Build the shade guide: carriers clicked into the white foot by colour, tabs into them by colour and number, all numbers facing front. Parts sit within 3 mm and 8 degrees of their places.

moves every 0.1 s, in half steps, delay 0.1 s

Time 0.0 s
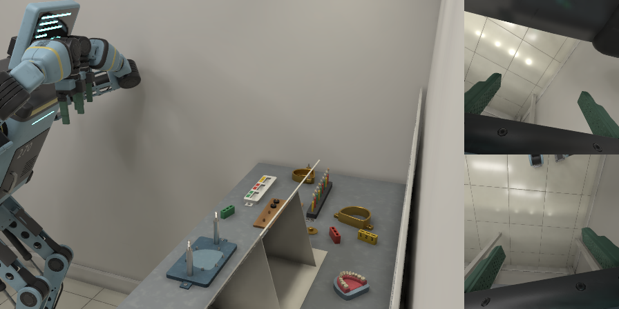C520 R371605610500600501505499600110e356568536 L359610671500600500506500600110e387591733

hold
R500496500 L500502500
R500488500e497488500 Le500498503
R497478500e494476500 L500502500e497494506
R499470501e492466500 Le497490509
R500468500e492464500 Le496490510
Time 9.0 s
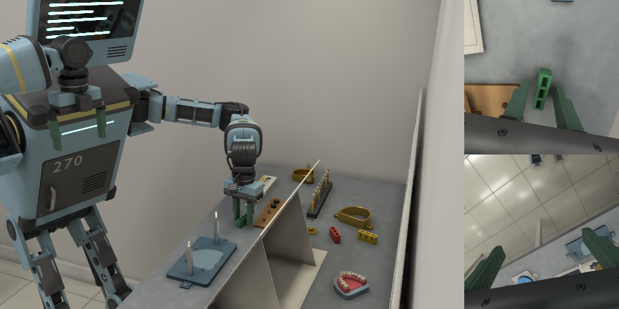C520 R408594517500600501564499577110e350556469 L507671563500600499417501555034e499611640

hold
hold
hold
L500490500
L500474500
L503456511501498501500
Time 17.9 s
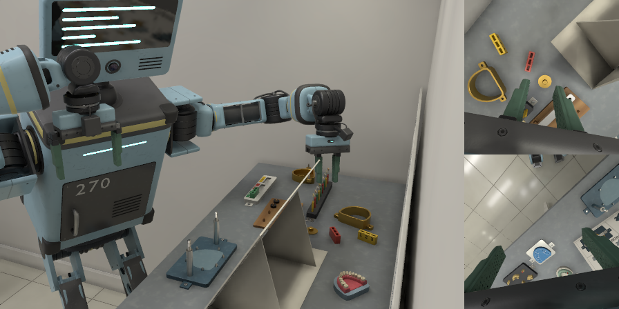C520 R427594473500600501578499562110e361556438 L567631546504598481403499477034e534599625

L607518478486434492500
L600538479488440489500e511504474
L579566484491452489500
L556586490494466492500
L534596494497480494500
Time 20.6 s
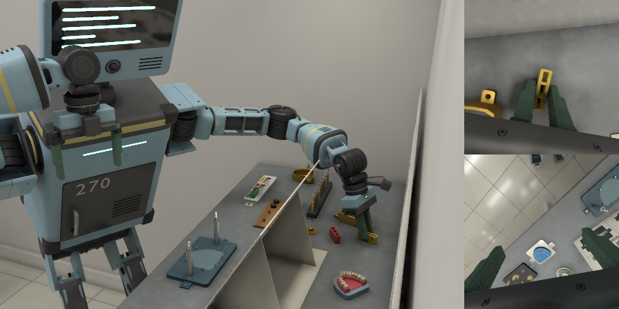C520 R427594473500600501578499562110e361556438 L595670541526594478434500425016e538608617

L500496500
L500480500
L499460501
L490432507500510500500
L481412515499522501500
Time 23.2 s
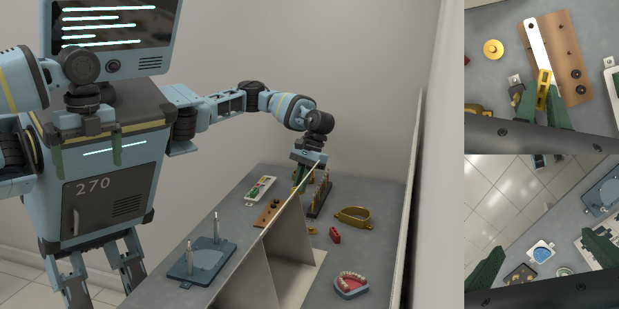C520 R427594473500600501578499562110e361556438 L550652580473594479438500578015e514594651

B507498535
B510497549
B512497560
B513497567
B514498571
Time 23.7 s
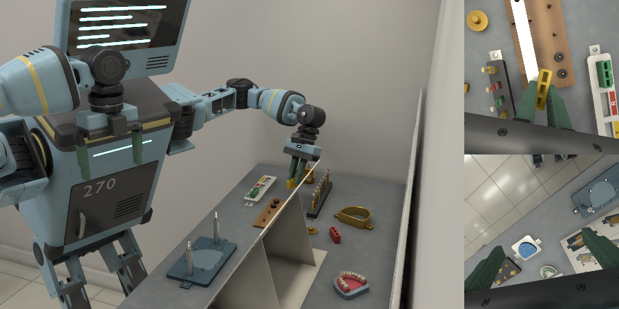C520 R444594474500600501566499575110e388556427 L546652601477594474425500567015e497594666

B515497573
B514497571
B513497566
B511498557
B509498546
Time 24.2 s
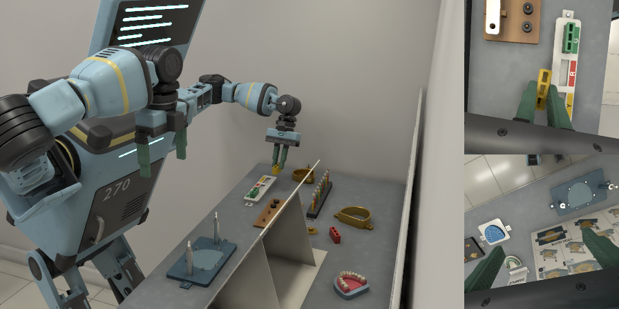C520 R468594482500600501545500589110e425556422 L535652630485594469411500545015e471594681

B506499533
B504499519
hold
hold
hold
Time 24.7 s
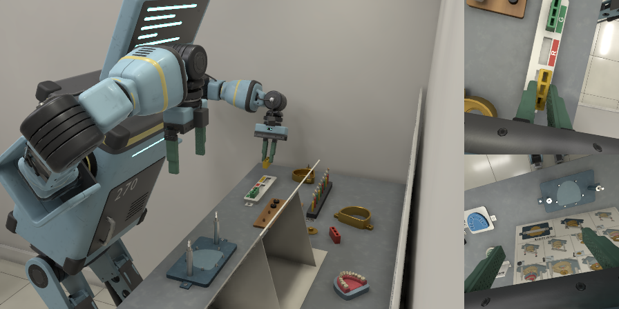C520 R476594486500600501537500593110e435556422 L530652639487594468407500537015e464594683

hold
hold
L501522501
L503542503
L504548501
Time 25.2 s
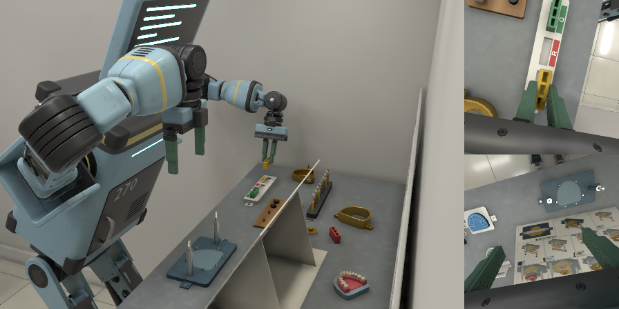C520 R476594486500600501537499593110e435556422 L530656640487594468407500537015e465594683

L503538500
L500522500
hold
hold
hold
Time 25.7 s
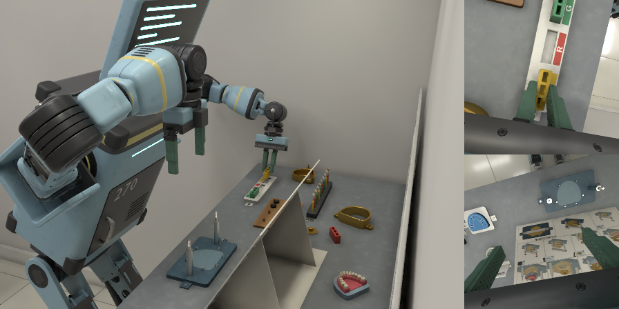C520 R476594486500600501537499593110e435556422 L530662640487594468407500537015e466595683

L500512503
L499522504
L499524504
L499520501
L500518500
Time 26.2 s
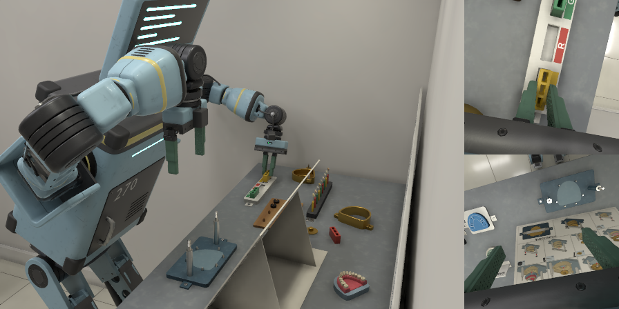C520 R476594486500600501537499593110e435556422 L530666640487594468407500537015e466595683

L500520500
L500522500
L500524500
L499524501
hold
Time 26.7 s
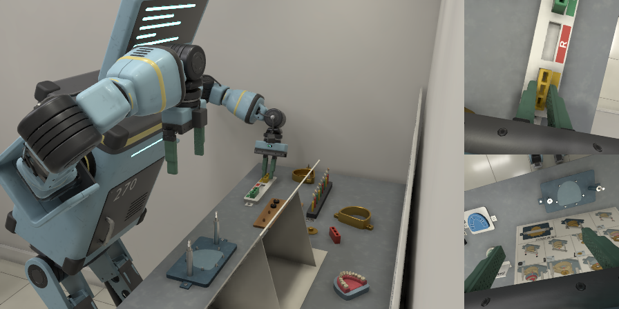C520 R476594486500600501537499593110e435556422 L530669640487594467407500537015e467595682

hold
hold
L500508500
L500500500
L500498500
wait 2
L500498500503500500511
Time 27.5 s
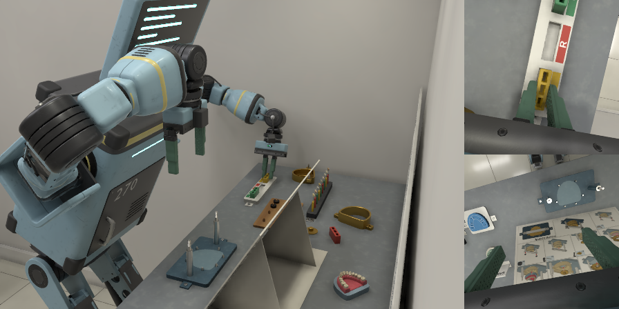C520 R476594486500600501537499593110e435556422 L530669640487594467407500537015e467595682

hold
hold
L499498501500500500500
L499496501500500500508
L500484500
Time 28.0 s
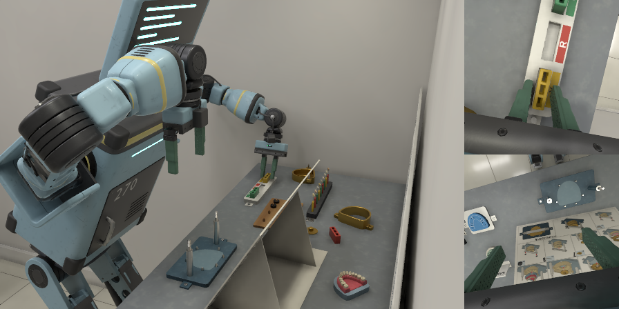C520 R476594486500600501537499593110e435556422 L530668640487594468407500537033e466595683

L501464496
L505440486500498500500e496506502
L513426471503494500500
L526438444506490497500
L535460420507488498500
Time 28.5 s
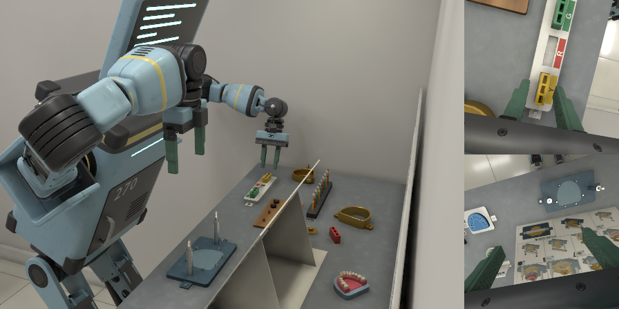C520 R476594486500600501537500593110e435556422 L531656637488594469406500535034e466595683

L540480409508488497500
L543494406508486497500
L543502406508486497500
L543502406510486498500
L543502406510484498500
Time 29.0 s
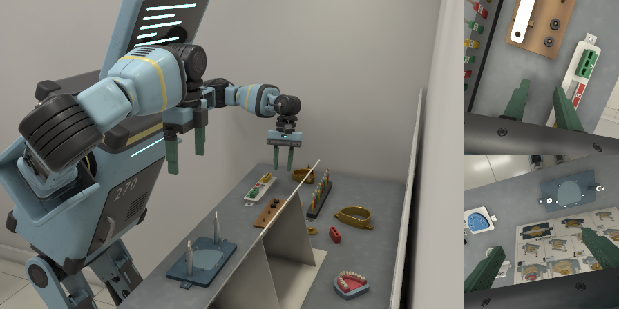C520 R476594486500600501537500593110e435556422 L542651614494597475403500524034e485599676

L543500406508484497500
L540500406508486497500
L540500406510486498500
L543500406510484498500e577508416
L543502406510486498500e570502412
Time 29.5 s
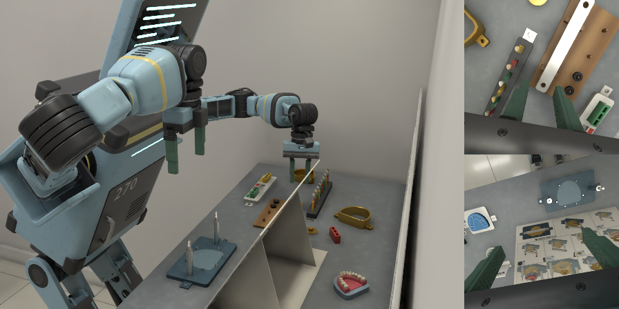C520 R476594486500600501537500593110e435556422 L553651588498599484401500510034e508604659

L540500406510486498500e563500408
L540500406508486500500
L539502407508486500500
L540502409510486498500
L540512409510486498500
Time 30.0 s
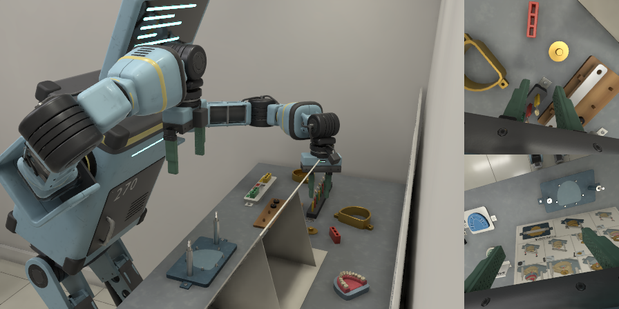C520 R476594486500600501537500593110e435556422 L565651560500600494400499495034e527605627

L536526413508486500500
L527546434506490500500
L519558460504494498500
L511554483
L503538494500498500500
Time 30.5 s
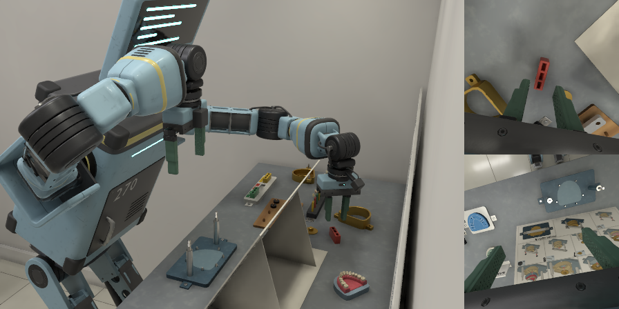C520 R476594486500600501537500593110e435556422 L573662543500600501401500486034e530609607

L500518500
hold
hold
L499512501500502500500
L496524504500504500500
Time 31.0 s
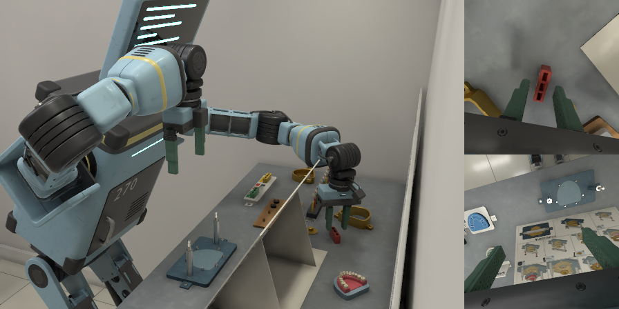C520 R476594486500600501537499593110e435556422 L573665542500600500401500485034e530610607

L496528504
L500524503
L501516501
L500506500
hold
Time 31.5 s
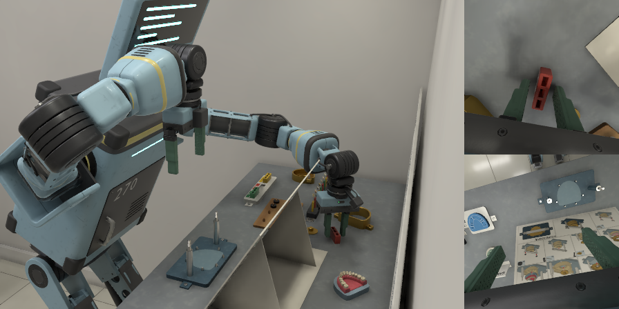C520 R476594486500600501537499593110e435556422 L572671543500600500401500487034e530612608

hold
L500500500500500500466
hold
hold
hold
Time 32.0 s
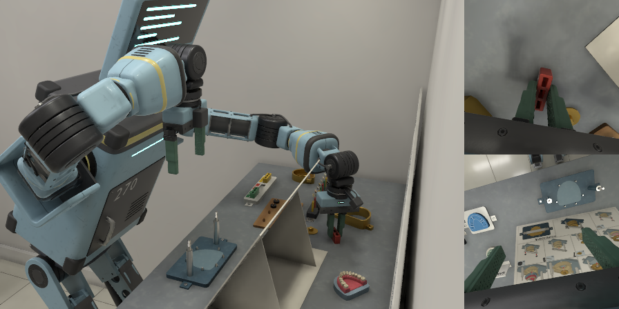C520 R476594486500600501537499593110e435556422 L572671543500600500401500487016e530612608

L500496500
L500482500
L497464503499496499500
L488446519499482499500
L475438540500464500500
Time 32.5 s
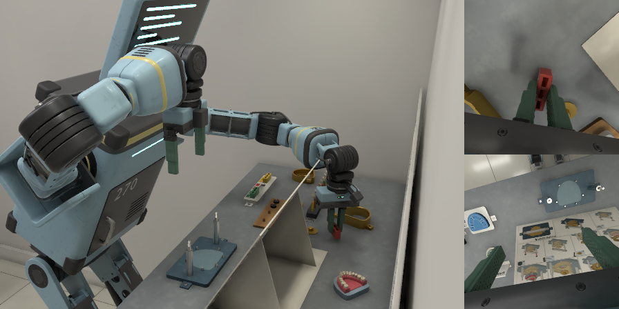C520 R476594486500600501537499593110e435556422 L571664545501600500402501481015e530610611

L465450560500444500500
L455474576501430501500
L452490582500424503500e474494594
L451498583499424501500
L451502583500424500500
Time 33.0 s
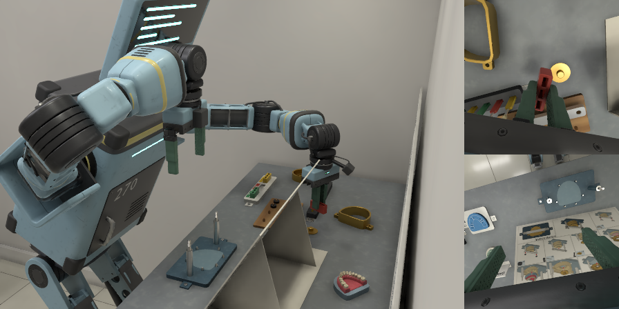C520 R476594486500600501537499593110e435556422 L561657562501600500426500433015e526607628

L450502582500422500500
L450500582499422501500
L451500580499424501500
L452500582501424501500
L451500583501422501500
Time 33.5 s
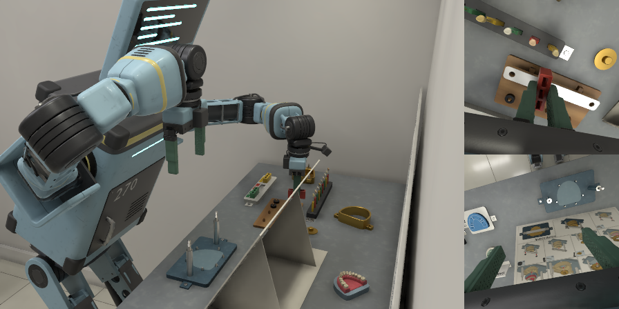C520 R476594486500600501537499593110e435556422 L546657586501600500496500400015e511606656

L451500583500422500500
L451500583500424500500
L451500580499424501500
L451500580499424501500
L452504582500424500500
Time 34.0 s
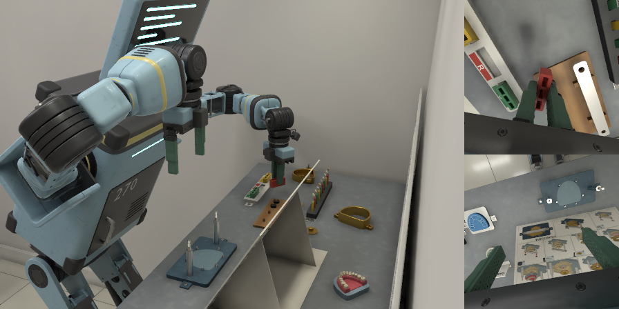C520 R476594486500600501537499593110e435556422 L534657606500600499557499418015e494602670

L454510577501428501500
L459520566501438501500
L470530552500452500500e445490520
L484532529500472500500
L495528511500490500500
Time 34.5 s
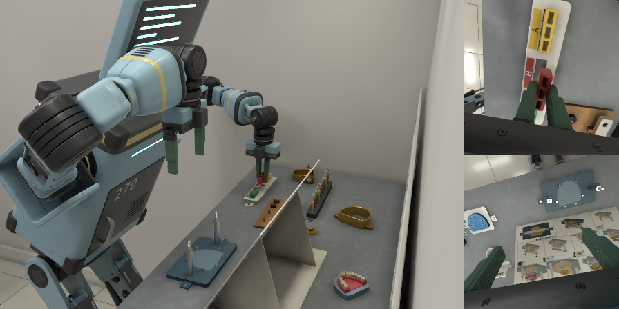C520 R476594486500600501537499593110e435556422 L524662624500600500593499462015e472596681

L499518504
hold
hold
hold
L500508500
L499516499
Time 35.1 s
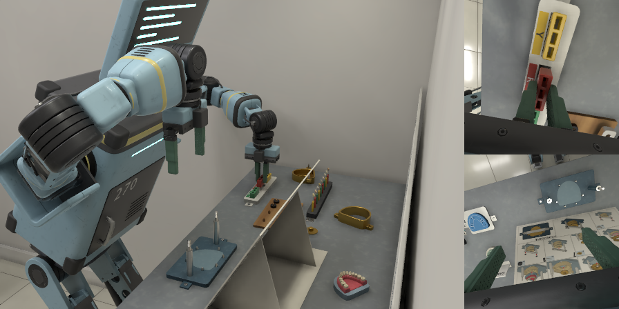C520 R476594486500600501537499593110e435556422 L524665625500600500593500463015e472596681

L499518499
L500516500
L501518501
L501520501
L501520501
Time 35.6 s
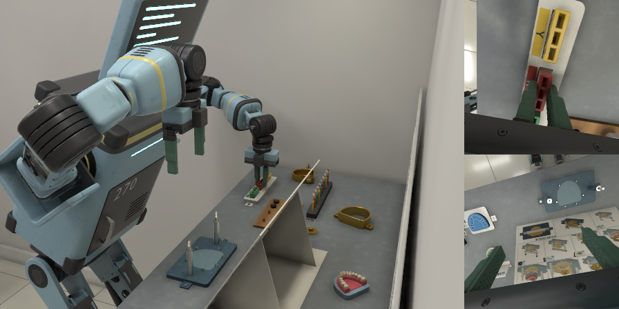C520 R476594486500600501537499593110e435556422 L523669624500600500593500463015e473597681

L501522501
hold
hold
hold
L501508501
L500500500
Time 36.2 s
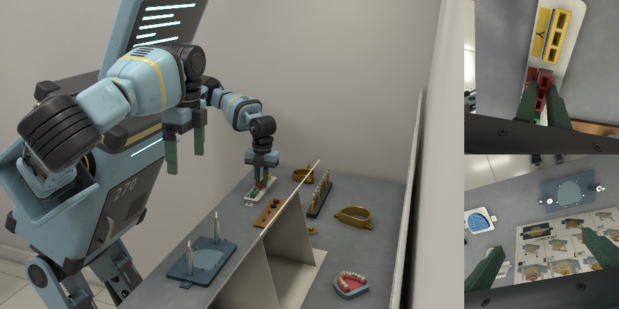C520 R476594486500600501537499593110e435556422 L523669624500600499593500463015e473597681

L500498500
hold
hold
L500498500501500499511
hold
hold
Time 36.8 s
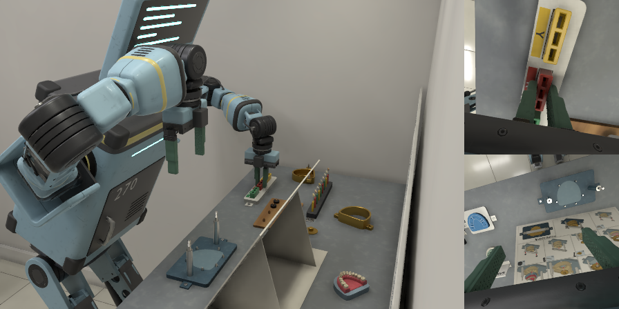C520 R476594486500600501537499593110e435556422 L523669624500600500593500463016e473597681

hold
L500498500
L500484500
L500466500
L503440500
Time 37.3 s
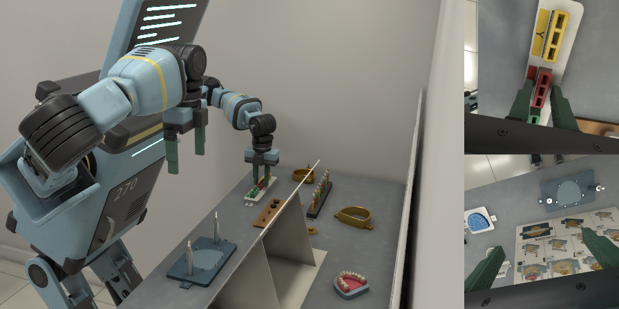C520 R476594486500600501537499593110e435556422 L523666624500600500593500463026e472596681

L503416500
L503404503504504498500
L507406507510508496500
L516422510517514494500
L521444512522518491500
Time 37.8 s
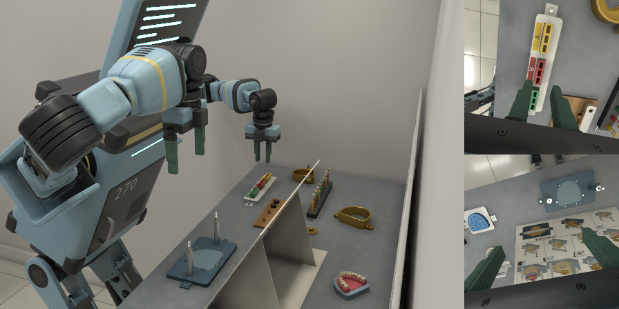C520 R476594486500600501537499593110e435556422 L525642626504600507590499457026e473595681

L524470515525520488500
L523490516524520487500
L522502515521518487500
L520508514517516488500
L514512508513510493500
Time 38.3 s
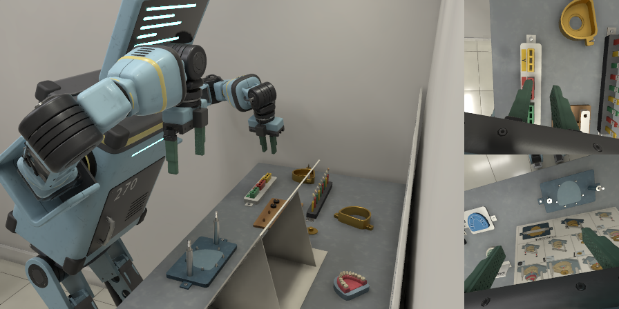C520 R476594486500600501537499593110e435556422 L532639630518595525582499442026e477596679

L507514504507506496500
hold
hold
L500500500
hold
L503502500500500500496
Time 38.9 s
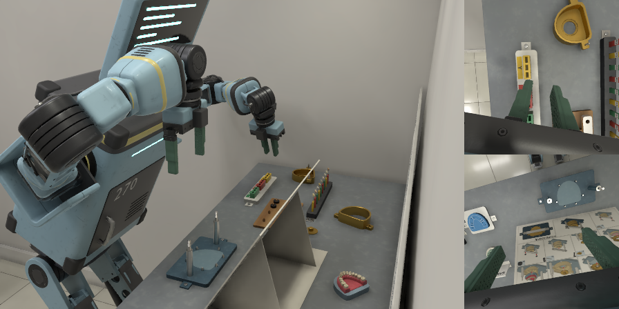C520 R476594486500600501537499593110e435556422 L532641630521594527580500440026e477596679

L511502494499498501500
L524502484496494504500
L546504469490490507500
L568506457486488509500
L579506449482486510500
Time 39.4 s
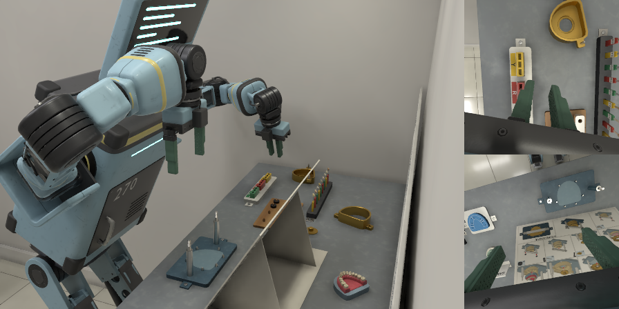C520 R476594486500600501537499593110e435556422 L540642626516596523583500444022e488599674

L585506446482484510500e579514449
L585506446482484510500e574514443
L585504446482484507500e568514440
L579516449482484507500e555514445
L570528456483486506500e548514449
